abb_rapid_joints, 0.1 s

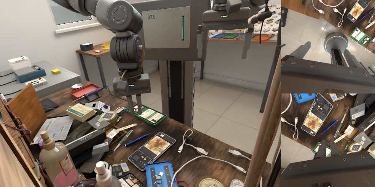R joints 113 -1 -116 95 -62 21 -20, 496 -13 112, 0 0 -100, 43 -90 0, 14. L joints 138 38 -105 138 -72 36 6, 360 231 266, 0 0 -100, -9 -100 0, 110. Torso joints 624. Base. Camera 912 215 425, -80 -39 -47, -38 92 -11
T_ROB_R: MoveAbsJ [113.0,-0.8,-116.0,95.2,-61.6,20.7,-19.5], vmax, fine, tool0;
T_ROB_R: g_MoveTo 14.1;
T_ROB_L: MoveAbsJ [137.6,37.9,-104.8,138.0,-71.6,35.7,6.1], vmax, fine, tool0;
T_ROB_L: g_MoveTo 110.0;
Set_torso [624.5];
Set_base [0.0,0.0,0.0];

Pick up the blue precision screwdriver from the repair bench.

T_ROB_R: MoveAbsJ [111.5,-1.1,-114.8,93.6,-63.5,19.8,-2.3], vmax, fine, tool0;
T_ROB_L: MoveAbsJ [137.7,37.8,-104.8,137.9,-71.6,35.8,6.1], vmax, fine, tool0;
